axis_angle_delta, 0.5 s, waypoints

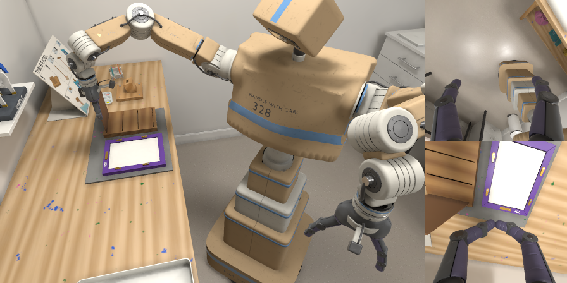R 326 -635 194, 0 1 -100, 59 81 1, 0, tips 0 -10 142, 0 6 141. L 454 279 283, 0 0 -100, 0 -100 0, 126, tips 0 75 146, 0 -74 147. Base. Camera 847 189 857, -63 -38 -67, -51 86 0

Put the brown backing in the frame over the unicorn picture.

right position: -5.1 -6.9 5.3; rotation: 0.00 0.01 -1.00 66.0; gripper: 1.7; thumb: 0.0 -0.8 0.4; index: 0.0 1.1 0.5
left position: 0.0 0.0 0.0; rotation: -0.15 -0.97 -0.17 0.1
base: 0.0 0.0 0.0
